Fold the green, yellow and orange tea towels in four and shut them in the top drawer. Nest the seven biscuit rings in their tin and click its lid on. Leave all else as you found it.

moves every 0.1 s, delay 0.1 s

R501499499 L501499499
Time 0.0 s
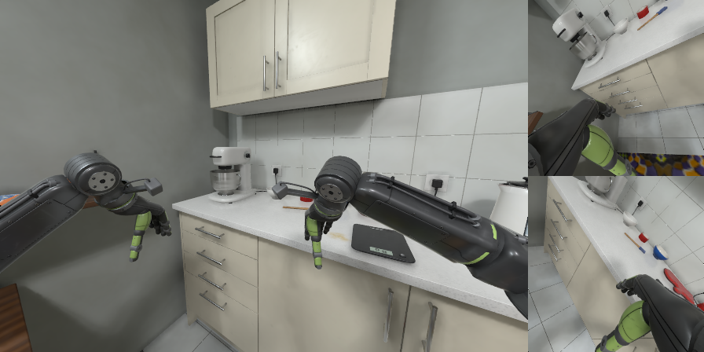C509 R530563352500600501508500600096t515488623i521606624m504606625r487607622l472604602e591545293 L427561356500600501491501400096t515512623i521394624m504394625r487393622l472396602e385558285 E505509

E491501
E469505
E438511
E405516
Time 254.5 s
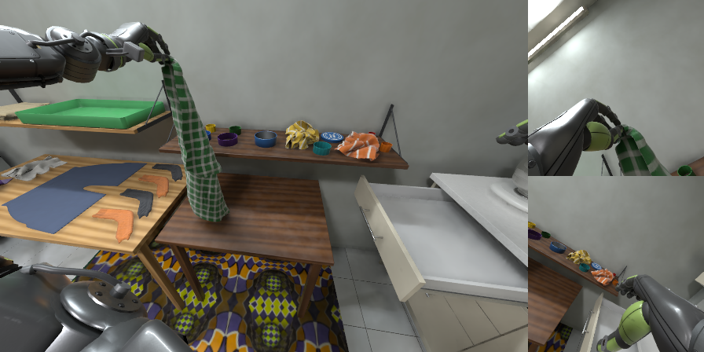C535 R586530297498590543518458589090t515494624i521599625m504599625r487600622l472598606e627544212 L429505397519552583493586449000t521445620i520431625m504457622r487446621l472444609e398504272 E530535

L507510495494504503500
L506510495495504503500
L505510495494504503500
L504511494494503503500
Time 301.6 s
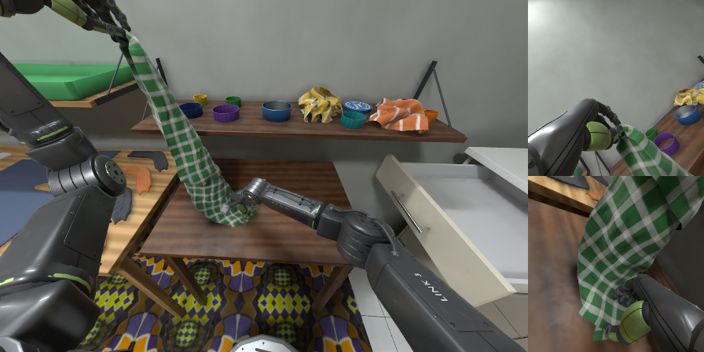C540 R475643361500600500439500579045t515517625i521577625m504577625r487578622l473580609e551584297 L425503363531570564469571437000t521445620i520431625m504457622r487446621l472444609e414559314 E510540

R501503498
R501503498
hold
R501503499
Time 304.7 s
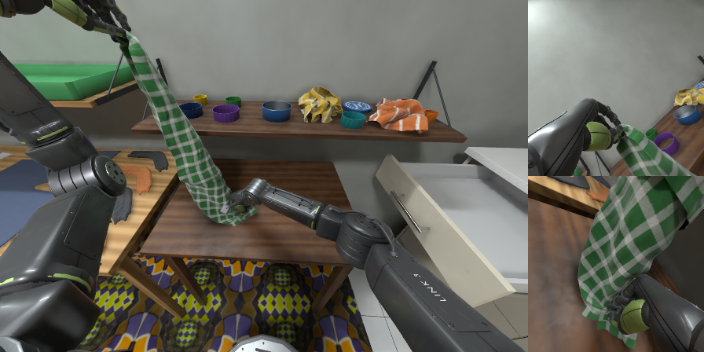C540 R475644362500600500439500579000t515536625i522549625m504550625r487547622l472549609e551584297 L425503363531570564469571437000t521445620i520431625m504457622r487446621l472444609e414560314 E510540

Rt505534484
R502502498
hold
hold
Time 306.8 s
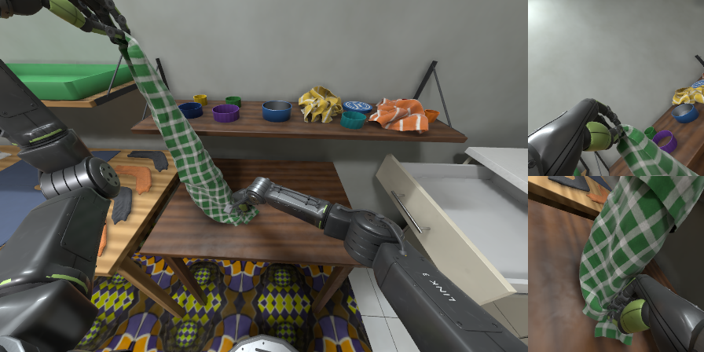C540 R478640360500600501438499578000t515537624i522549625m504550625r487547622l472549609e556584297 L425504362531571563468570436000t521445620i520431625m504457622r487446621l472444609e412560312 E510540

R517476493502500501500 L500503493e489502494
R517476493501500501500 L499503494498501501500e490504494
R518478494501500501500 L499504495e490504494
R519478494501500502500 L500504495499501501500e492504495
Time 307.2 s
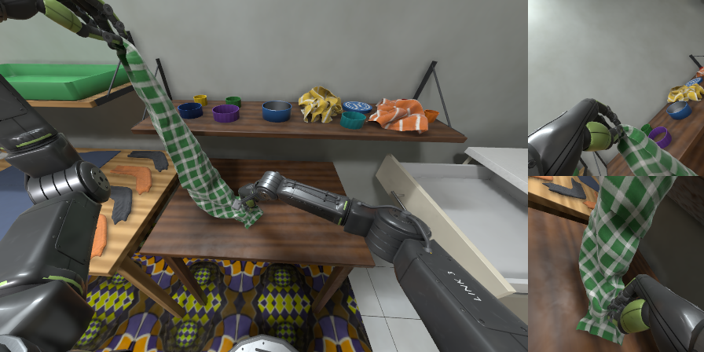C540 R485630358498600504438496578000t515538624i522549625m504550625r487547622l472549609e566581297 L424506359531574560466568435000t521445620i520431625m504457622r487446621l472444609e408561310 E510540

R520480493501500502500 L501505495499502501500e491505494
R520479493502500501500 L501505495e491504494
R520479493502500501500 L500505495498501500500e490505493
R520479493501500501500 L500505495498501501500e490503493
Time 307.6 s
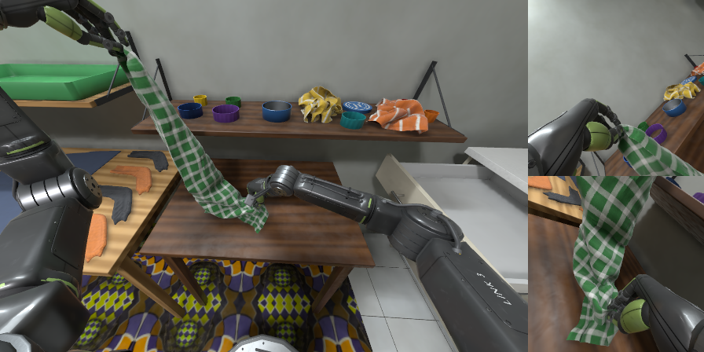C540 R493622355496600507438492578000t515538624i522549625m504550625r487547622l472549609e577577296 L424509358532575558464566434000t521445620i520431625m504457622r487446621l472444609e404563307 E510540

R520479493501500501500 L500505495e492504494
R520479493502499502500 L500504495499501501500e493505494
R520480493 L500504496e493505494
R520480493501500501500 L501505496499501501500e494504495
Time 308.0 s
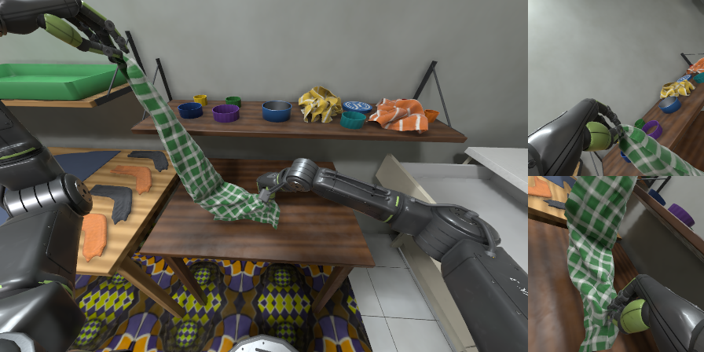C540 R502613353494599509438489578000t515538624i522549625m504550625r487547622l472549609e586574293 L423512356532576556462564433000t521445620i520431625m504457622r487446621l472444609e400564305 E510540

R520479493502500501500 L500506495498501501500e497504497
R520479493502500502500 L500504495e496504496
R520479493 L500504495499501501500e492503493
R520480493501500501500 L500506495498501501500e491504492
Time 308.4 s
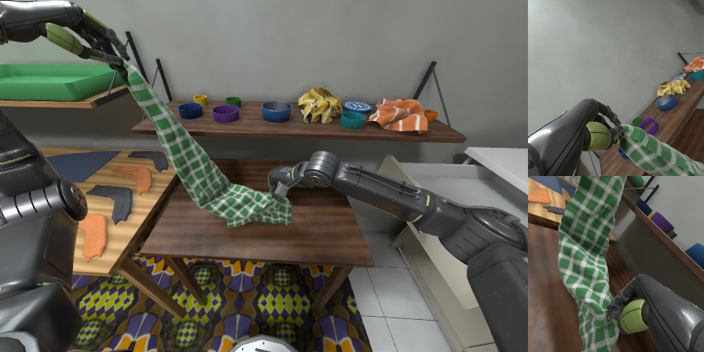C540 R510605350492599511438486578000t515538624i522549625m504550625r487547622l472549609e595571290 L423515355531578554461563433000t521445620i520431625m504457622r487446621l472444609e398566303 E510540

R520479493502500502500 L500505495498501501500e492502493
R520480493502500502500 L500505496e494504494
R521479494502500501500 L501505496499501501500
R521479494502500501500 L500506495499502501500
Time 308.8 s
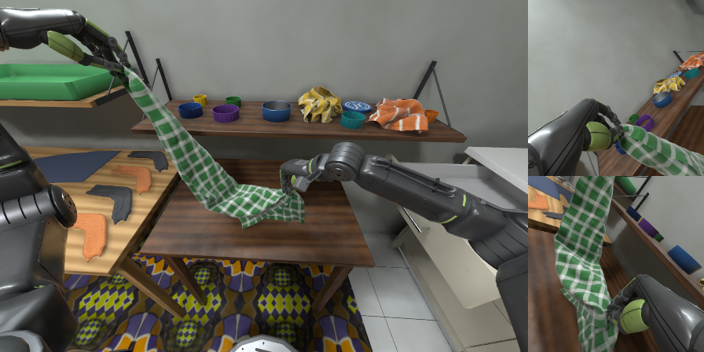C540 R518596348489598514439482577000t515538624i522549625m504550625r487547622l472549609e603567285 L423518354531580552459561432000t521445620i520431625m504457622r487446621l472444609e394567300 E510540

R521480493502500502500 L500506495498502501500
R521480493 L500506496498501501500
R521480493501500502500 L500506496498501501500e494505493
R521480494502501502500 L499507495e490505489
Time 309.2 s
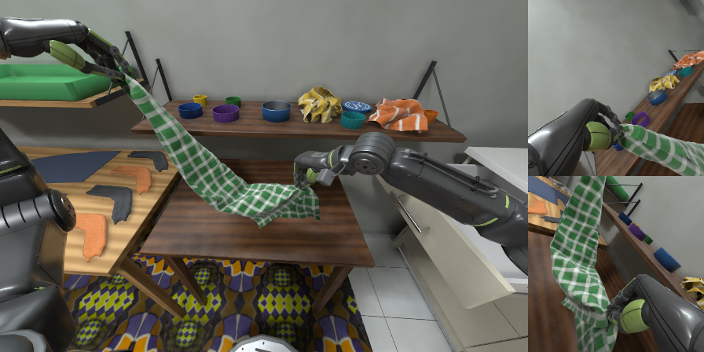C540 R526589346488598516439480577000t515538624i522549625m504550625r487547622l472549609e610564279 L422521353531581550457558431000t521445620i520431625m504457622r487446621l472444609e393569299 E510540

R520480494 L499507495499501501500e491504490
R521480494502500501500 L500507495498502502500e495504494
R521480493502500502500 L500507496
R522480494502500502500 L500507496498501501500
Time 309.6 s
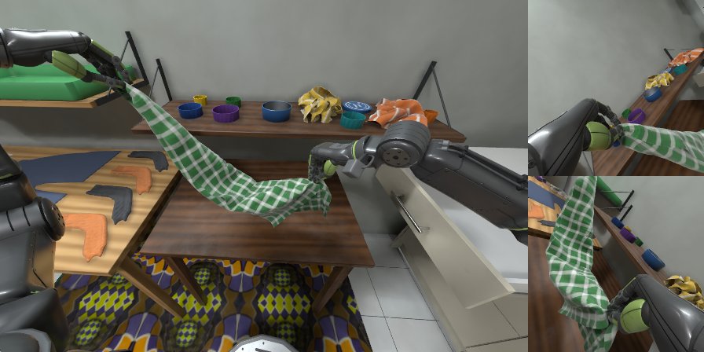C540 R534580344486597519440476576000t515538624i522549625m504550625r487547622l472549609e616561273 L422525351530583547455556431000t521445620i520431625m504457622r487446621l472444609e390570295 E510540

R521480494502500502500 L500507496498501501500
R521480494502501502500 L500508496498502502500
R521481494502501502500 L500508495498502502500
R521481494502500502500 L499508495498501501500e496504494
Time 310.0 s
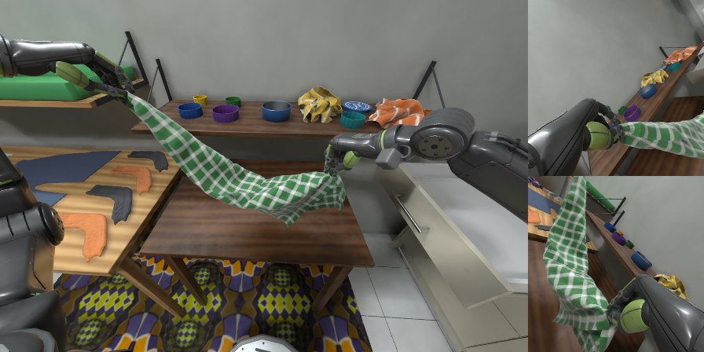C540 R544571342483596523442471576000t515538624i522549625m504550625r487547622l472549609e621559267 L421529350530585544452553430000t521445620i520431625m504457622r487446621l472444609e389572294 E510540

R522480494502500501500 L499508496498501501500e493503491
R522480494503500501500 L500508496498502502500e492502490
R522480494503501502500 L500508495498502502500e493502491
R521481494502501502500 L500508495498502501500e496502494
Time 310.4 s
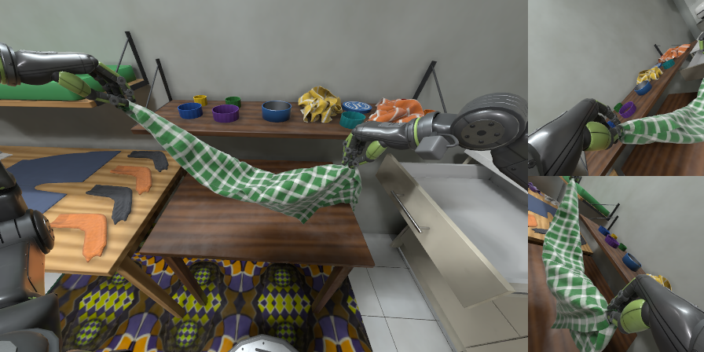C540 R553563340481594526442467575000t515538624i522549625m504550625r487547622l472549609e625557260 L421533348529587540449549430000t521445620i520431625m504457622r487446621l472444609e387573290 E510540

R521480494502500502500 L499508496498501501500
R521480494502500502500 L499509496498501502500
R522481494502501502500 L499508496498502502500
R522481494502501502500 L499508496498502501500
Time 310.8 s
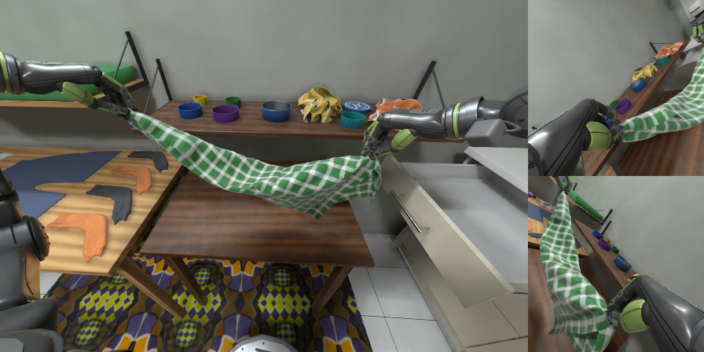C540 R562555338478593529444463574000t515538624i522549625m504550625r487547622l472549609e628556255 L420538347528589537447546429000t521445620i520431625m504457622r487446621l472444609e385575288 E510540

R521481494503500501500 L499508496498501501500
R519482494502500501500 L499508496498501502500
R517484495502501502500 L499507496
R514487496 L500505497499501501500
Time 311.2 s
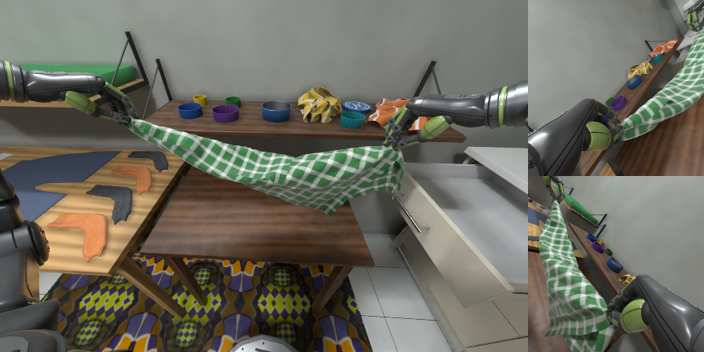C540 R571547336476592533445460573000t515538624i522549625m504550625r487547622l472549609e629555250 L419542346526590534444543429000t521445620i520431625m504457622r487446621l472444609e385577287 E510540

R511490496501500501500 L500503498e496500494
R506494497 L500501498499501500500e495498494
hold
R500499499
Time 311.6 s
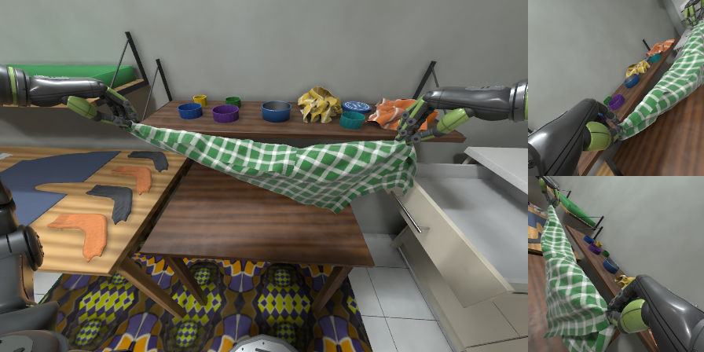C540 R574544335475591534446458573000t515538624i522549625m504550625r487547622l472549609e630554248 L419543345527591532443542429000t521445620i520431625m504457622r487446621l472444609e383578285 E510540

hold
hold
hold
hold
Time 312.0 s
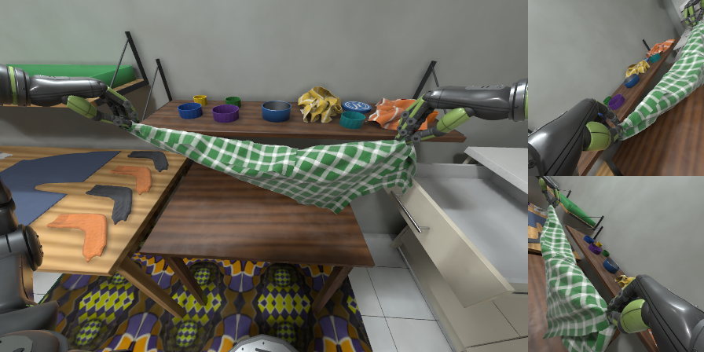C540 R574544335475591534446458573000t515538624i522549625m504550625r487547622l472549609e630554248 L419543345527591532443542429000t521445620i520431625m504457622r487446621l472444609e383577285 E510540

hold
hold
R500499499 L500499499
hold
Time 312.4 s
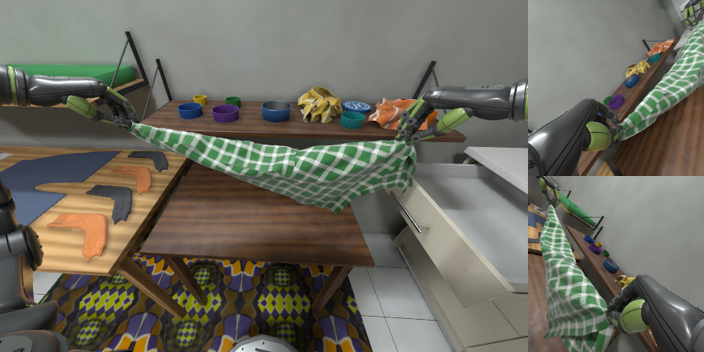C540 R574544335475591534446458573000t515538624i522549625m504550625r487547622l472549609e630554248 L419543345527591532443542429000t521445620i520431625m504457622r487446621l472444609e383577285 E510540

hold
hold
hold
R499503497 L499502497
